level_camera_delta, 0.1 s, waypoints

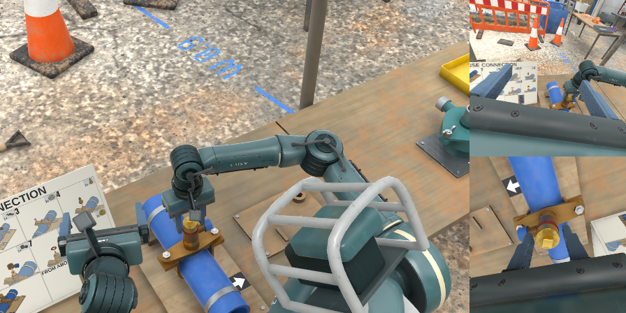R -87 1110 867, 0 100 1, -89 0 -45, 47. L -211 792 634, -21 29 93, 98 1 22, 110. Base. Camera 1327, 1 71 70, 100 -2 0

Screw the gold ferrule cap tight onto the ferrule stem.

R500500500500445498500 L500500500 B500500500
